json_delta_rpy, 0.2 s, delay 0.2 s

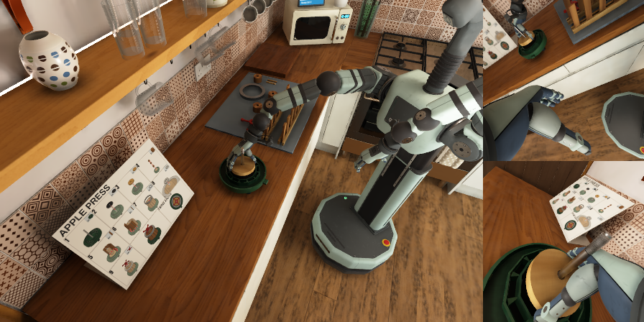R 717 -222 80, 7 26 -96, 99 -11 4, 81, tips 12 -17 100, 18 94 101, 3 92 105, -11 88 102. L 305 54 160, -40 5 -92, -80 47 37, 81, tips 13 10 103, 18 -89 104, 3 -89 105, -11 -90 102. Base. Camera 1044 438 941, -29 -59 -75, -89 45 -1

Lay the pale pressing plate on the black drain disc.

{"right": {"position": {"x": 0.6, "y": 0.4, "z": -0.7}}}
